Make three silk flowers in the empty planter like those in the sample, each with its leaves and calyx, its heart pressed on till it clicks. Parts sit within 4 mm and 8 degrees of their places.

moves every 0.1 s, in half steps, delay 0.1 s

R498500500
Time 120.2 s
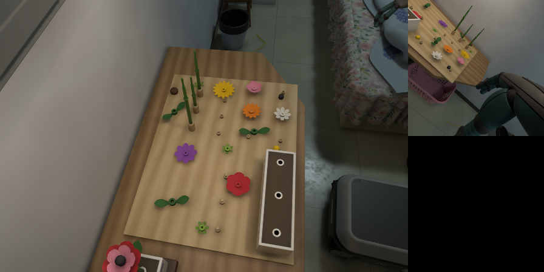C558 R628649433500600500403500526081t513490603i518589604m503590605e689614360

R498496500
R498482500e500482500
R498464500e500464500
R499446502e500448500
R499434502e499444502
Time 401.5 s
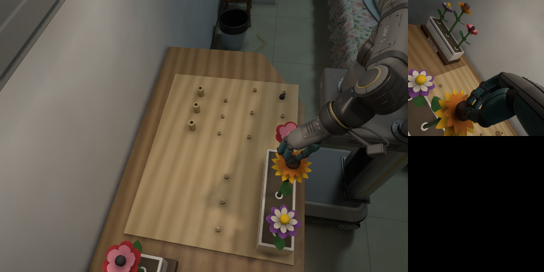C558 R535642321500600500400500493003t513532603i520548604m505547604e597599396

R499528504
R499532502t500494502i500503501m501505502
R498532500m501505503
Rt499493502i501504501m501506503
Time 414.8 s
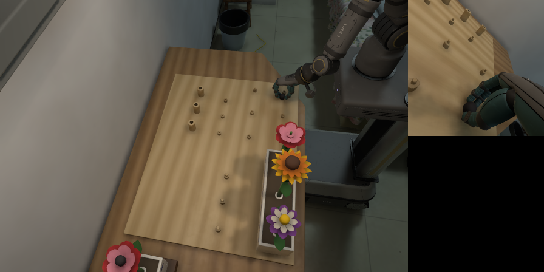C558 R554714424500600500412500548015t513524605i521550606m506552605e610599434

Rt501508498i499497499m500499499
R500494502i499498499m500500499
R500486502i500497499m500498499
R499472502i499496499m499497499
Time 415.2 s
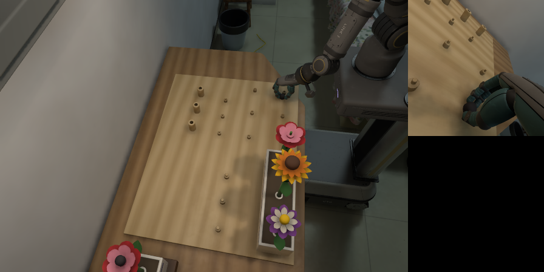C558 R554714424500600500412500548014t513525604i520551606m506553605e611599435

R499460502
R499454502i499496499
R500454500
R500466500
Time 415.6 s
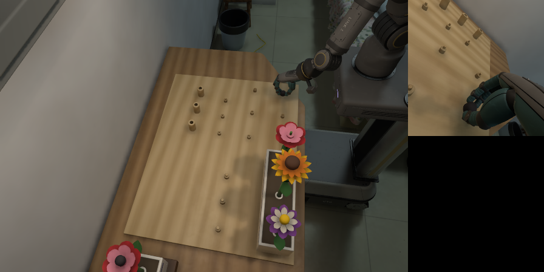C558 R554707424500600500412500548013t513525604i520550606m505552605e618596436

R500480500
Rt500506499
hold
hold
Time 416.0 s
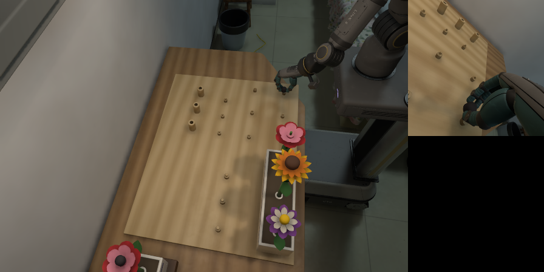C558 R554704424500600500412500548013t513525605i520550606m505552605e620595437

Rt500507498
hold
hold
hold
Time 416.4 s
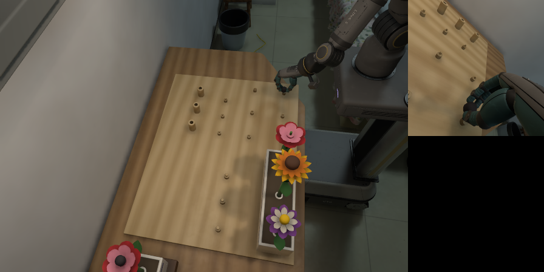C558 R554704424500600500412500548013t512526604i520550606m505552605e620596437

hold
hold
R499488494500498500500
R496472484500496500500
R493444463500492500500
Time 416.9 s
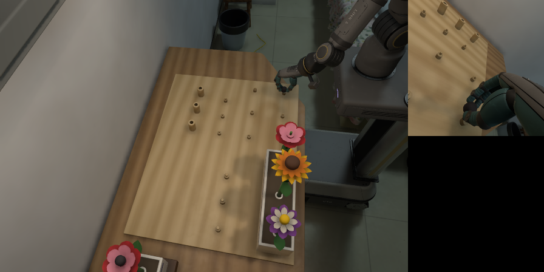C558 R554703423500600500412500547013t512526604i520550606m505552605e622595437

R489424441500488500500
R486408417500484500500
R484404403500480500500
R482402395500476500500
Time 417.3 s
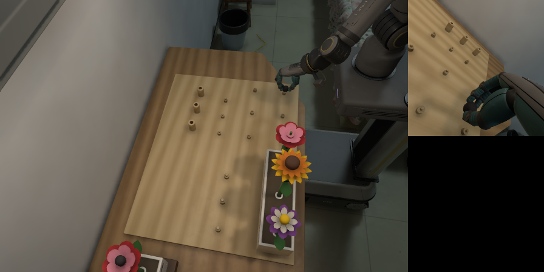C558 R551689411500600501408500540013t512526604i520550606m505552605e628594437

R484404393500474500500
R483404391498472500500
R483406391498472500500
R483408389498472500500
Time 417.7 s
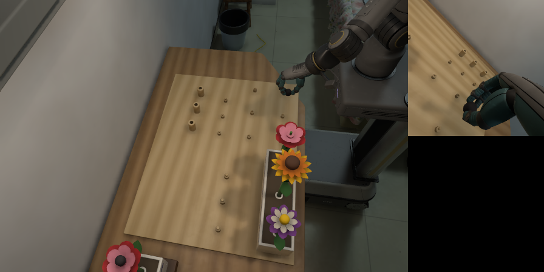C558 R548671391499600500403499523013t512526604i520550606m505552605e628594436

R481410389498474500500
R480412387498474500500
R480412387499474502500
R482414385500474502500
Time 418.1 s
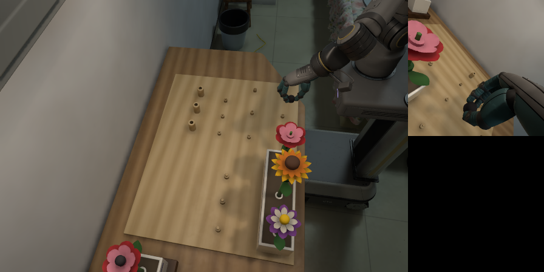C558 R545658374499600500401499510013t512526604i520550606m505552605e622596432

R482416385499476502500
R480422386498478500500
R481432391498482500500
R485456413498486500500
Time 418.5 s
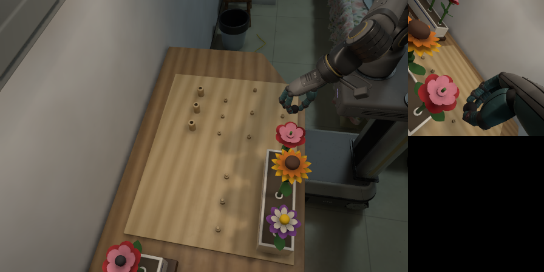C558 R541645355499600500400499497013t512526604i520550606m505552605e611601424

R488484437498490500500
R492510469
R497524486
R498522499
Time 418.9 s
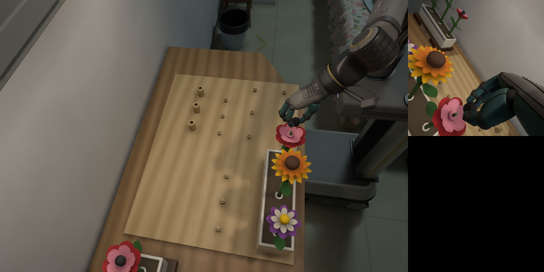C558 R540645346499600499400499493013t512526604i520550606m505552605e607605418

hold
hold
hold
hold
hold
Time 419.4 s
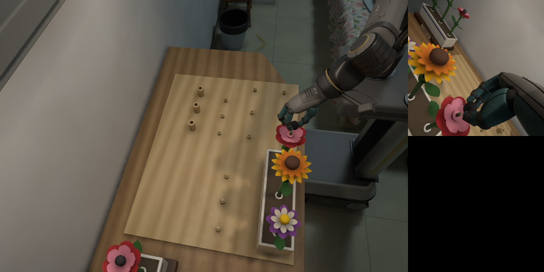C558 R540647346499600499400499493013t512526604i520550606m505552605e607605419

R501512504500500502500
R501526504501500504500
R501534504
R501532504
R499528502
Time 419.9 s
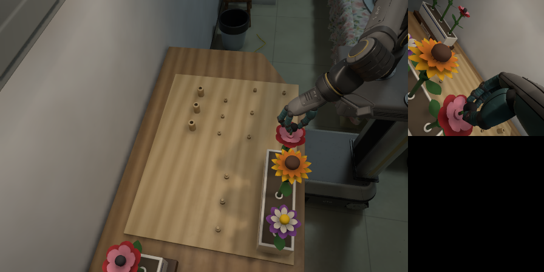C558 R540651346497600500400497493013t512526604i520550606m505552605e607604419

R499524504
hold
hold
R499506502500500500500
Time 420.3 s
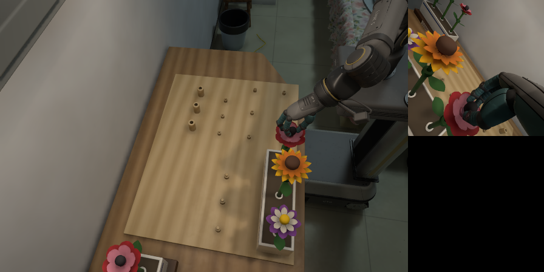C558 R540654346497600500400497492013t512526604i520550606m505552605e607604419

hold
hold
R500498502
R500490502
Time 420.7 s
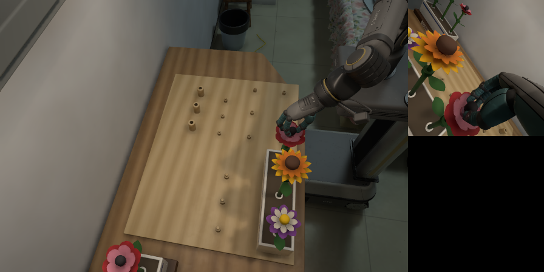C558 R540654346496600500400496492013t512526604i520550606m505552605e607604419

R499484502493500498500
R497480505486500495500
R496476507478500493500
R496476509475500492500
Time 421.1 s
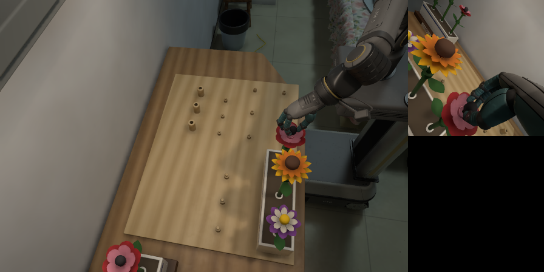C558 R540651346498600494400498493013t512526604i520550606m505552605e608603421

R498480507477500491500
R498486507482500494500
hold
R499494502
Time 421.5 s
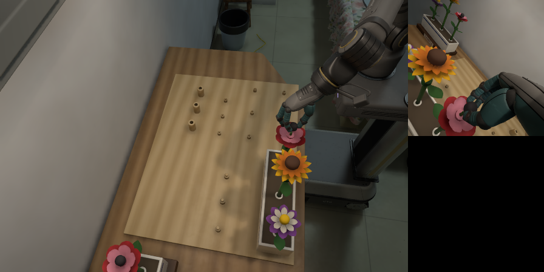C558 R539649347502598483400500493013t512526604i520550606m505552605e609602424

R500496502498500499500
hold
hold
hold
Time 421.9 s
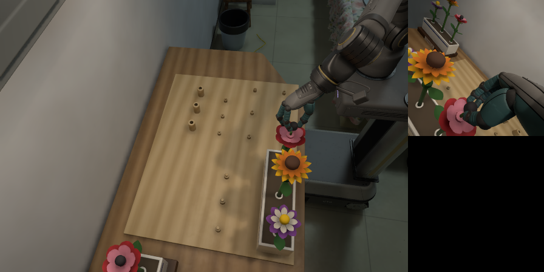C558 R540648347502598482400501493013t512526604i520550606m505552605e609601425

hold
Rt501506499i499495499m501496499
hold
hold
R499498504
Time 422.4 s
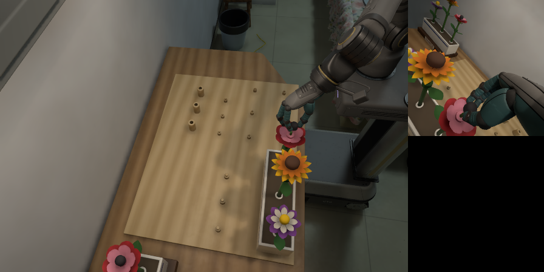C558 R540648347502598482400501493013t512525605i520549606m506552605e609601425

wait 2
R499502502504500501500
R499506502507500502500
R498512500514500505500
R500514500516500504500
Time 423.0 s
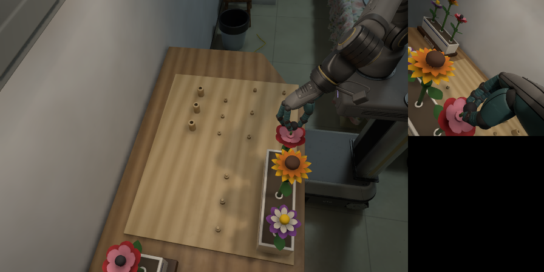C558 R539649347502599484400500493013t512525605i520549606m506552605e609602424

R498516500514500505500
R499516502509500502500
R499512504
hold
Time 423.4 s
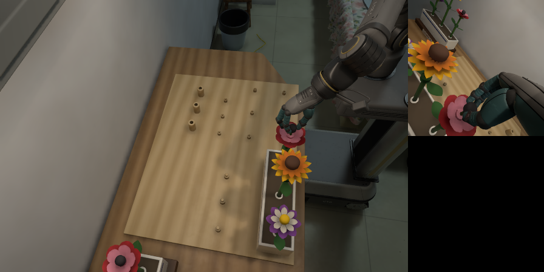C558 R539652347500600491400499493013t512525605i520549606m506552605e608603422

hold
hold
R500500500
R500504498
R500506500t502507498i499497498m499497498
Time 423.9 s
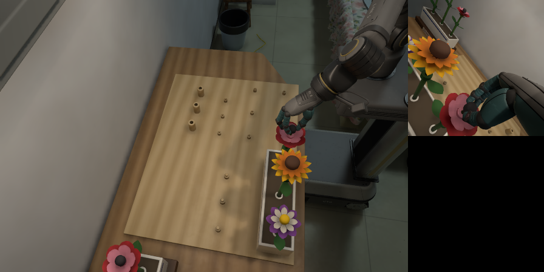C558 R539652347500600492400499493013t512525605i520549606m506552605e608603422

R498510500
R499512502
R499512502
hold
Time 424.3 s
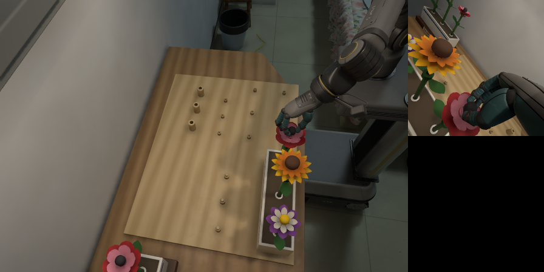C558 R539654346500600492400499493013t513525604i520550605m505552605e608603421

hold
hold
hold
R499500502
R499502502t500505499i500497499m500498499
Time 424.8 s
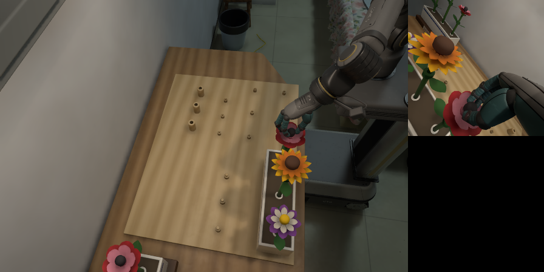C558 R539655346500600492400499493013t513525604i520550605m505552605e608603421

Rt500502500i500499500m500499500
R501502504t500499500i500501500m500501500
Rt500499500m500501500
Rt500498500i500502500m500502500
